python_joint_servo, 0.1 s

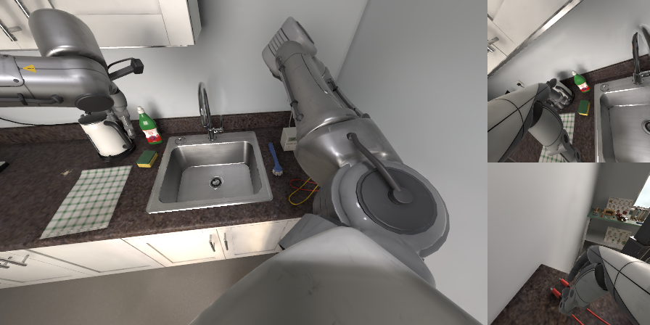R joints 98 49 136 113 29 31 -50, 149 -681 92, -19 -41 -89, -86 50 -4, 6, tips 17 35 122, 19 67 123, 7 47 80, -11 44 71. L joints 111 37 -90 106 74 -75 96, 655 -56 354, 0 0 -100, -100 0 0, 104, tips 9 10 133, 25 -112 135, 6 -113 135, -11 -113 131. Torso joints 834. Base. Camera 118 -54 623, 53 -44 -73, -64 -77 0
right.servo_j([1.715, 0.858, 2.378, 1.980, 0.504, 0.542, -0.875])
right.gripper.move(0.006)
right.move_thumb(0.017, 0.035, 0.122)
right.move_index(0.019, 0.067, 0.123)
right.move_middle(0.007, 0.047, 0.080)
right.move_ring(-0.011, 0.044, 0.071)
left.servo_j([1.940, 0.650, -1.572, 1.842, 1.288, -1.309, 1.679])
left.gripper.move(0.104)
left.move_thumb(0.009, 0.010, 0.133)
left.move_index(0.025, -0.112, 0.135)
left.move_middle(0.006, -0.113, 0.135)
left.move_ring(-0.011, -0.113, 0.131)
torso.move(0.834)
base.move(0.000, 0.000, 0.000)

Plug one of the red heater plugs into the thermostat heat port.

right.servo_j([1.633, 0.868, 2.446, 1.942, 0.500, 0.528, -0.879])
left.servo_j([1.940, 0.650, -1.572, 1.841, 1.288, -1.309, 1.677])
base.move(0.000, 0.000, 0.001)
